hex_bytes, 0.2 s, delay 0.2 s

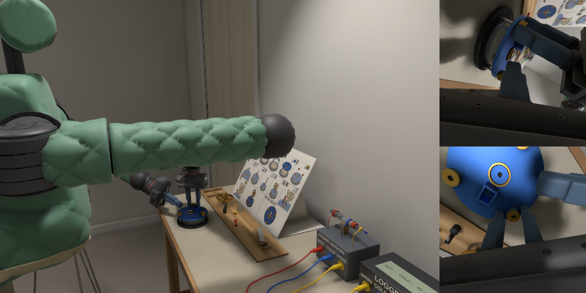R -128 563 1239, 0 100 1, -97 0 24, 26. L -184 552 1213, 80 33 -50, 37 -93 -3, 0. Base. Camera 615, -1 26 97, 100 5 0

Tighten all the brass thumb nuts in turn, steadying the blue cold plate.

7F98078037FC8007C2C45800800800800800800FFF800800800
